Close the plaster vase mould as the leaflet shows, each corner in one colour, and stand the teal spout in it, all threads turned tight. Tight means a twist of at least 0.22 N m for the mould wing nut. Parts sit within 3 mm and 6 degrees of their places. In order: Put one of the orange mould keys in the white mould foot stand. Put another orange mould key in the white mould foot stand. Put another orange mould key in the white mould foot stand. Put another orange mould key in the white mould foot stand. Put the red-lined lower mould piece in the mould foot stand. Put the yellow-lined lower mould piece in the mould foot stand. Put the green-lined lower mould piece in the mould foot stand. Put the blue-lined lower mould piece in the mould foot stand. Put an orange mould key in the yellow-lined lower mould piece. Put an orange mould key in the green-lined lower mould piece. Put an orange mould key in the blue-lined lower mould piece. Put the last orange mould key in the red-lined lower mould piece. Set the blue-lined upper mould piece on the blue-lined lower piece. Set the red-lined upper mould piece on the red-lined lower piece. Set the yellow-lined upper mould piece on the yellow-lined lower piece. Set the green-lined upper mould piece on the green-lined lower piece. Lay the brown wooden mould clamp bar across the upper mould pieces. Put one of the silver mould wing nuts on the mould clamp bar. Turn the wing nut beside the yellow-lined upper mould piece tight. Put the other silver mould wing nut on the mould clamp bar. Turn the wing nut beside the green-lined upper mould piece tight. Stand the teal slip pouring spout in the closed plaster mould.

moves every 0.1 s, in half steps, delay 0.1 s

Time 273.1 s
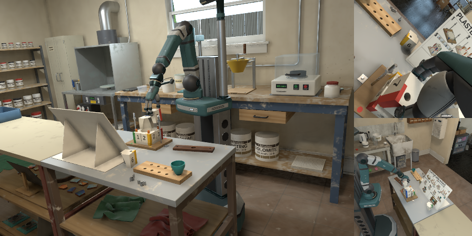C515 R461590615503599510445510417052t515513624i524580625m507580625e512482693

R496524503500502500500
R493518505
R495512504
R499512502
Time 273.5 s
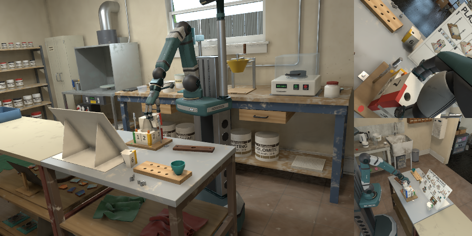C515 R460596616503599510445510417052t515513624i524580625m507580625e510482690

R500512500
R499512497
R501514498
R501512498
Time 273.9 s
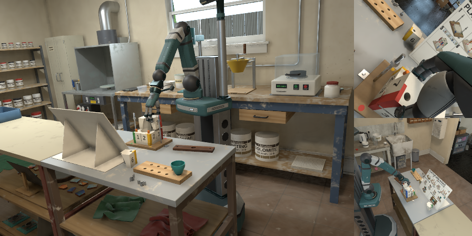C515 R460599616503599510445510417052t515513624i524580625m507580625e508483688

R501506498
R501502498
hold
hold
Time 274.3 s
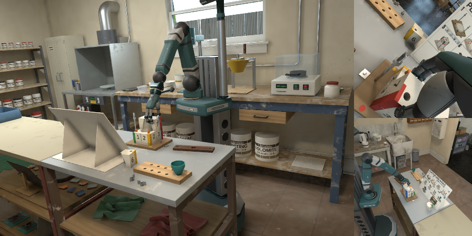C515 R460601615503599510445510417052t515513624i524580625m507580625e507483686

R500502500t501521497i499490499m499490498
Rt500507500i500497500m500496500
Rt500499500i500501500m500501500
Rt500497500i500503500m500503500
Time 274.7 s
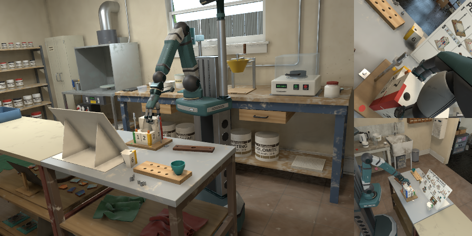C515 R460601615503599510445510417053t515512624i524580625m506580625e507483686

Rt500496500i500505500m500505500
Rt500493500i500508500m500508500
Rt500495500i500505500m500505500
Rt500498500
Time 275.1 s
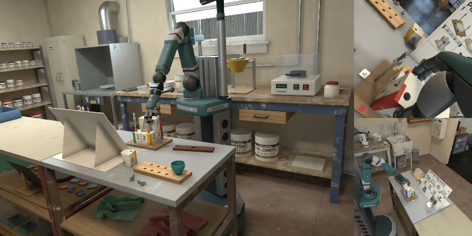C515 R460601615503599510445510417064t515507624i524586625m506586625e507483686

hold
R500498500
hold
hold
R500496500
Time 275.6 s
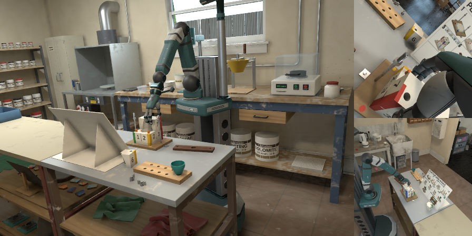C515 R460601615503599510445510417068t515505624i524588625m506588625e507483686

R500478500
R500460500
R500460496502496501500
R498472487505488503500
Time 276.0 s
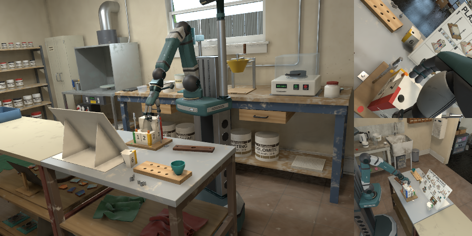C515 R460595615503599510445510417068t515505624i524588625m506588625e509482689

R493488467514470508500
R491498450522454510500t500498500i500502500m500502500
R489506437526444512500
R486508433526438514500t500497500i500503500m500503500
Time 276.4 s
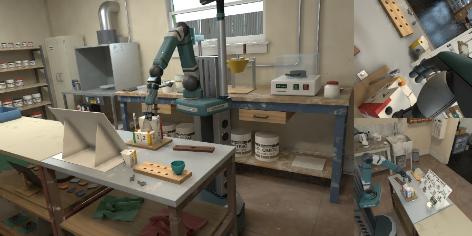C515 R458593608493597522467518407070t515504624i524589625m506589625e507483685

R485510432526434514500
R485510432525434513500t500497500i500503500m500503500
R485510432523434512500i500502500
R485510432523432512500t500497500i500502500m500503500
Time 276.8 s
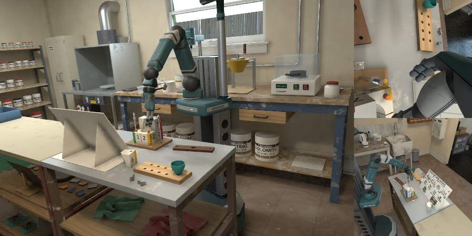C515 R453595593469590531512536407076t515501624i524593626m507592625e500489670

R485510432522432510500
R486508433520432509500t500497500i500503500m500503500
R487506432520432509500m500502500
R487506432519432506500t500498500i500503500m500502500
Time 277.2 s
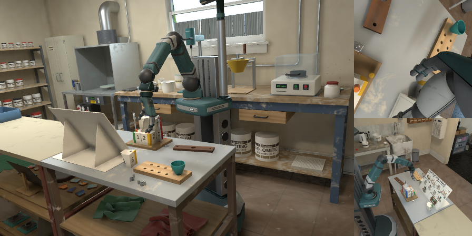C515 R449596578448582524551552432082t515498624i524595626m507595625e495497656

R486508431520430504500
R483508431520430502500t500497500i500503500m500503500
R477508433518430501500t500498500i500502500
R469512435516430500500t500497500i500502500m500503500
